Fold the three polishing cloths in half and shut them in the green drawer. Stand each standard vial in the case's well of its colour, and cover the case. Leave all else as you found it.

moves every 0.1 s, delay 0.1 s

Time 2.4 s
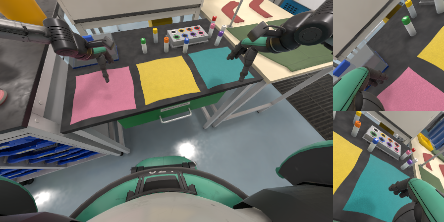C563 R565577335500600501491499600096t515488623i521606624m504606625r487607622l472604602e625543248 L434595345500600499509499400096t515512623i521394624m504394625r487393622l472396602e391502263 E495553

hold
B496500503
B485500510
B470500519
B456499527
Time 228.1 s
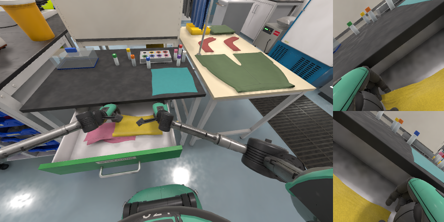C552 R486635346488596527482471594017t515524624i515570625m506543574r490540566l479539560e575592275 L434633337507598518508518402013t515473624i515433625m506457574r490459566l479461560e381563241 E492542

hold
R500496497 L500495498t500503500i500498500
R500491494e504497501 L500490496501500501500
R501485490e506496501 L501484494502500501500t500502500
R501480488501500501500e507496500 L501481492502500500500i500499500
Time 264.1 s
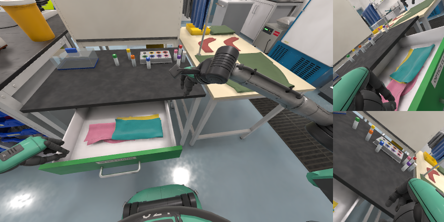C552 R521578340493599513481486597014t515527624i515567625m506543574r490540566l479539559e606558279 L408608275523595523453531418000t515460624i517449625m506457571r490460562l479460557e382505195 E492542

R520485510 L495510472503506498500m500500498l500499498
R519486511501500498500 L497514474504504498500r500499499
R519488512501500498500e508488495 L499520480505503497500
R519488512 L499525487505502496500i501504499
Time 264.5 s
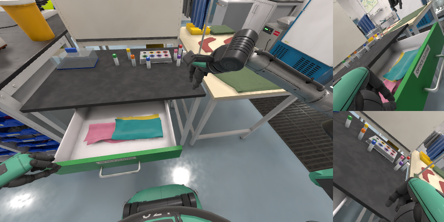C552 R530572344495599514481486597014t515527624i515567625m506543574r490540566l479539559e610553277 L406613265528592527449538423000t515460624i517449625m507457569r490459561l478459555e381507194 E492542

R518489512500500498500 L499526494504501496500
R516491511 L499524500503500497500
R512493509 L499519503503500498500t500497499
R509495506500501499500 L500514503
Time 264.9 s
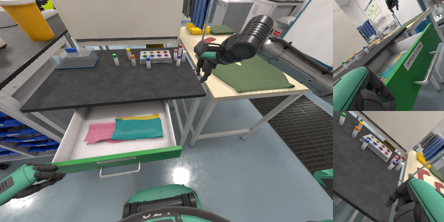C552 R536569349497599514481486597014t515527624i515567625m506543574r490540566l479539559e612551275 L406622264532589531450544425000t515460624i517449626m507457569r490459561l478459555e377517196 E492542

R505498503 L500507502501500500500
R502499501
hold
R500500500
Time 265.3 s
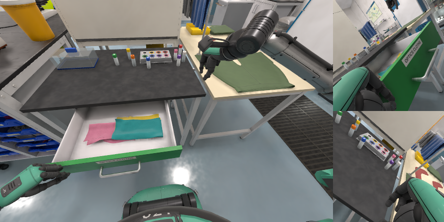C552 R538568350498599514481486597014t515527624i515567625m506543574r490540566l479539559e612550275 L406625264533589532450545426000t515460624i517449626m507457569r490459561l478459555e376519197 E492542

L500500501
L499500504501499499500
L498500507
L498501509501499499500
L499501511501499499500
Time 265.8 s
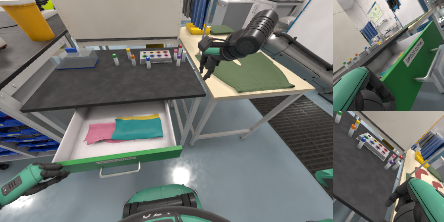C552 R537568350498599514481486597014t515527624i515567625m506543574r490540566l479539559e612550275 L406625267533588534451547426000t515460624i517449626m507457569r490459560l478459555e375521197 E492542

L499502511501498499500
L498503511501498499500
L497504512501498499500i500503499
L497504514501498499500i500502499
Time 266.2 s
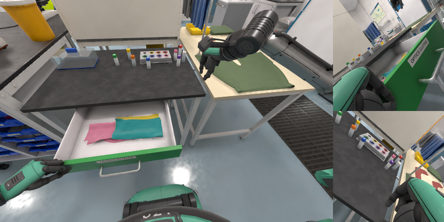C552 R537568350498599514481486597014t515527624i515567625m506543574r490540566l479539559e611550276 L405624271533587537453549427000t515461624i518450625m506457567r490458560l478459555e375522198 E492542

L496505518501497498500t500496498
L496505522502497498500t500496498
L495505526503496498500
L495506528503496497500t500496498
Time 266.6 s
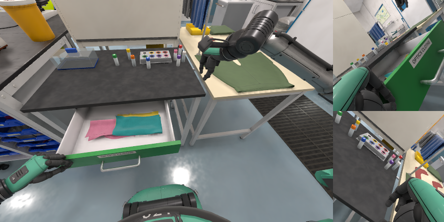C552 R537568350498599514481486597014t515527624i515567625m506543574r490540566l479539559e611550276 L404624277533585541456553427000t515462624i518452624m506457567r490458560l478459555e373526200 E492542

L495506529503495497500i500499500
L495506529503495497500
L494507529504495497500
L494507530504495497500t501495499i500497501
